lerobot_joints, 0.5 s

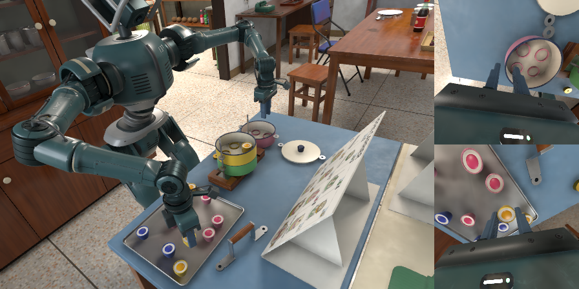R joints 95 49 -113 84 -85 70 -32, 515 -311 68, 1 0 -100, 91 -42 0, 35. L joints 91 70 -104 116 -95 78 47, 391 316 90, 0 -1 -100, 1 -100 1, 27. Torso joints 348. Base. Camera 899 -582 667, -55 61 -57, 79 61 -11
{"right_j1.pos": 94.9, "right_j2.pos": 49.3, "right_j3.pos": -113.5, "right_j4.pos": 84.4, "right_j5.pos": -84.7, "right_j6.pos": 70.4, "right_j7.pos": -31.6, "right_grip.pos": 32, "left_j1.pos": 91.3, "left_j2.pos": 70.3, "left_j3.pos": -104.0, "left_j4.pos": 115.7, "left_j5.pos": -94.9, "left_j6.pos": 78.1, "left_j7.pos": 46.6, "left_grip.pos": 25, "t1.pos": 347.6, "forward.pos": 0.0, "left.pos": 0.0, "turn_left.pos": 0.0}

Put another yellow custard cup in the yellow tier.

{"right_j1.pos": 104.0, "right_j2.pos": 43.0, "right_j3.pos": -110.5, "right_j4.pos": 98.7, "right_j5.pos": -81.3, "right_j6.pos": 77.9, "right_j7.pos": -11.3, "right_grip.pos": 27, "left_j1.pos": 91.2, "left_j2.pos": 70.3, "left_j3.pos": -104.0, "left_j4.pos": 115.7, "left_j5.pos": -94.9, "left_j6.pos": 78.0, "left_j7.pos": 46.6, "left_grip.pos": 25, "t1.pos": 348.2, "forward.pos": 0.0, "left.pos": 0.0, "turn_left.pos": 0.0}
